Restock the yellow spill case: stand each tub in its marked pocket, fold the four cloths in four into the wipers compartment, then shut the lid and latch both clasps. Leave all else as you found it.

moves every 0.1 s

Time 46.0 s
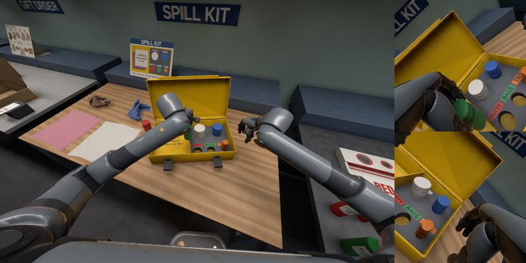C548 R560622350500600501484499599044t517516624i526577625m506577625r487540566e617587253 L492614356500600500475500403034t517480623i526430625m506430625r486458557e417599284 E503548

R528493490499496500500 L530500499500505500500e516497512
R527492490499496500500 L529501499500504500500t502476494e516496512
R527492491500496500500 L530501499500504499500
R527493491500497500500 L532501499500505499500
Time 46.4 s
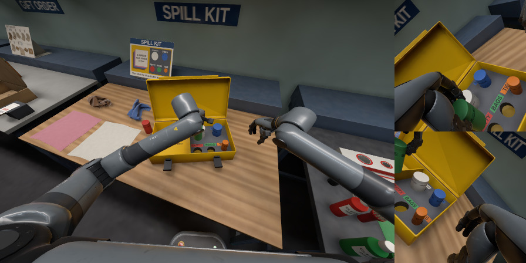C548 R572619346500600501478499598044t517516624i526577625m506577625r487540566e624580244 L505615356500600500469500405034t517480623i526430625m506430625r486458557e424598289 E503548

R527494491500497500500 L535503498500505500500
R524494491500497500500 L535513498501505500500
R521494492499497500500 L533524498501504499500
R518495494499498500500 L521532499500503499500
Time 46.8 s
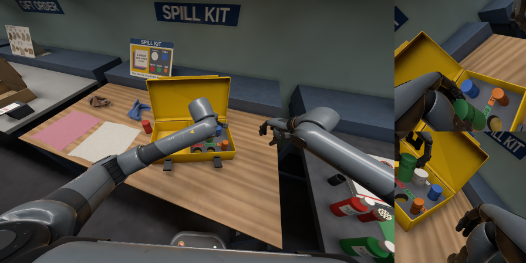C548 R582616342500600501474499596044t517516624i526577625m506577625r487540566e627572237 L520620355500600500462500407034t517480623i526430625m506430625r486458557e433599292 E503548

R516496495500498500500 L509536499
R512497495500498499500 L501532500
R510497496 L499526500
R508498497500499500500 L499519500
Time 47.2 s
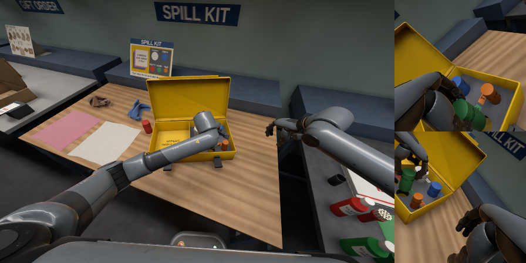C548 R588614340501600501471500596044t517516624i526577625m506577625r487540566e628569233 L522634355500600500461500408034t517480623i526430625m506430625r486458557e435602289 E503548

R506498498 L500513499
R503499499 L500506500
hold
hold
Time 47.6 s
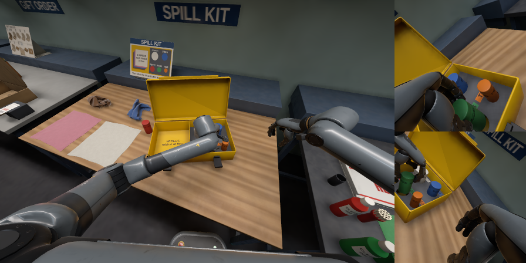C548 R590614340500600501470499596044t517516624i526577625m506577625r487540566e628568232 L522637355500600500461500408034t517480623i526430625m506430625r486458557e435604288 E503548

hold
L499502499
L499505498
L499507498
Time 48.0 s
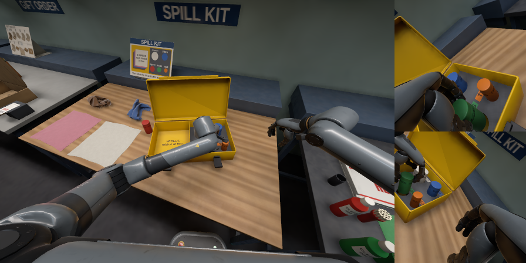C548 R590614340500600501471499596044t517516624i526577625m506577625r487540566e628568232 L522638355501600500461500408034t517480623i526430625m506430625r486458557e434604287 E503548

L499508499
L499510499
L500511499e499500500
L500511500
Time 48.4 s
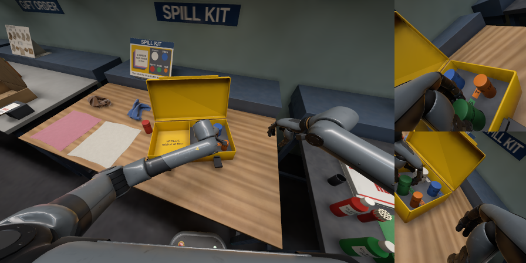C548 R590614340500600501471499596044t517516624i526577625m506577625r487540566e628568232 L522643354501600500461500408034t517480623i526430625m506430625r486458557e434605286 E503548

L500511500
L500510500
L500508500
hold
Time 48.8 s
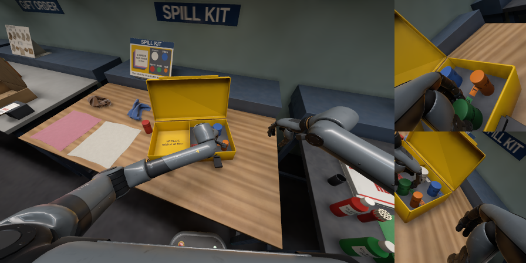C548 R590614340500600501471499596044t517516624i526577625m506577625r487540566e628568232 L522647355501600500461500408034t517480623i526430625m506430625r486458557e434605286 E503548

L500502500
L500500500
hold
L500499499500500501500t501482496i499510498m500509497
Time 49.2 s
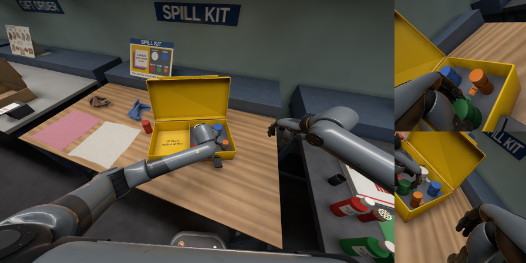C548 R590614340500600501471499596044t517516624i526577625m506577625r487540566e628568232 L522648355501600500461500408034t517480623i526430625m506430625r486458557e434605285 E503548

Lt500494499i500503499m500503499
L500500500t500501500i500499500m500499500
Lt500501500i500499500m500499500
Lt500501500i500498500m500498500
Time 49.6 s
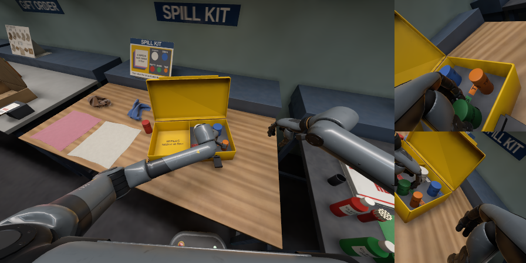C548 R590614340500600501471499596044t517516624i526577625m506577625r487540566e628568232 L522648354500600500461500408037t517483623i526429625m506429625r486458557e434605286 E503548

Lt500501500i500498500m500498500
Lt500504500i501494500m500493500r500501501
Lm500494500r500501505
Lt500502500r500502506
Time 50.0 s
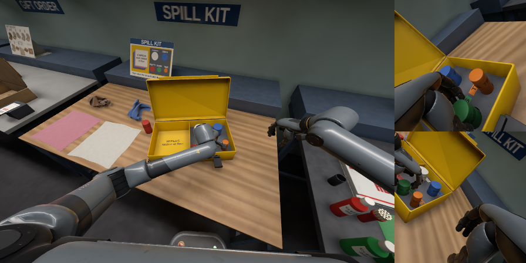C548 R590614340500600501471499596044t517516624i526577625m506577625r487540566e628568232 L522648354500600500461500408047t516486623i526423625m506423625r487459559e434605286 E503548

Lt500499500r500501506
Lr500501505
hold
Lt500499500r500500502
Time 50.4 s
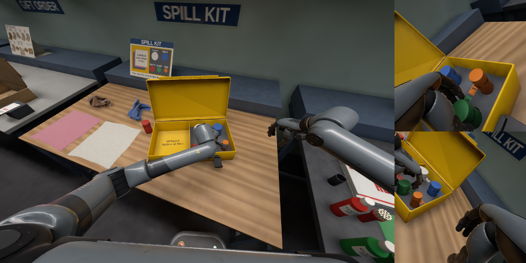C548 R590614340500600501471499596044t517516624i526577625m506577625r487540566e628568232 L522648354500600500461500408047t517485623i526422625m506422625r487460566e434605286 E503548

hold
hold
L500495500t500504500i500496500m500496500
L500489500
L499481500
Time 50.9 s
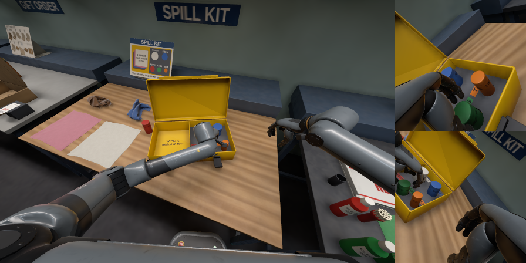C548 R590614340500600501471499596044t517516624i526577625m506577625r487540566e628568232 L522645354500600500461500408052t517487624i527419625m506419625r487460567e434605286 E503548

L499475500
L497469500500499500500
L492466501
L478473504500496500500
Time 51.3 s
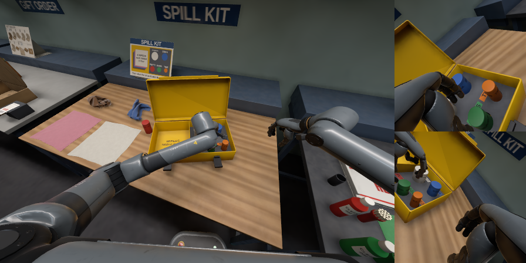C548 R590614340500600501471499596044t517516624i526577625m506577625r487540566e628568232 L519631355500600500462500407054t517489623i527418625m506418625r487460567e433603288 E503548

L463485507500493500500e477496497
L454495509500491500500e472497492
L452498510500491500500
L453499509500492500500
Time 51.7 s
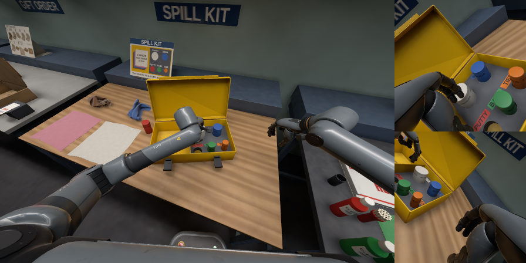C548 R590614340500600501471499596044t517516624i526577625m506577625r487540566e629568232 L500629359500600500475500403054t517489623i527418625m506418625r487460567e422602285 E503548

L453500509499492500500
L453500509500491500500
L453499509500491501500
L453499509500491501500
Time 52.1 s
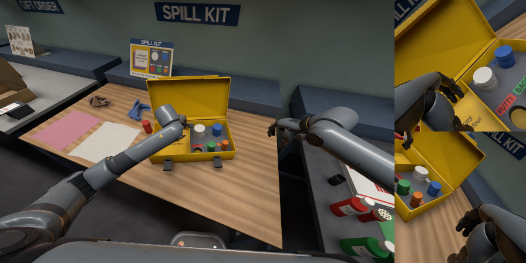C548 R590614340500600501471499596044t517516624i526577625m506577625r487540566e628568232 L482629362500600500486500401054t517489623i527418625m506418625r487460567e412601279 E503548

L453500509500491500500e478493489
L453500509500492500500
L453499509500492500500
L453499509500491501500
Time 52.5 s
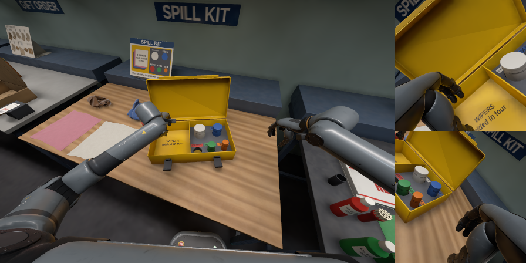C548 R590614340500600501471499596044t517516624i526577625m506577625r487540566e629568232 L461628366501600500498500400054t517489623i527418625m506418625r487460567e403598273 E503548

L454499509500491501500
L453500510500491500500
L454500510500491500500
L455500513500491500500
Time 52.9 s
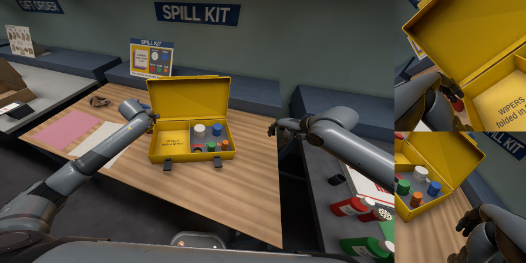C548 R590614340500600501471499596044t517516624i526577625m506577625r487540566e629568232 L439628371500600500514500401054t517489623i527418625m506418625r487460567e398596269 E503548

L457500518500492500500
L463500527500492501500e500490512
L471501536500493501500
L479502542500494500500
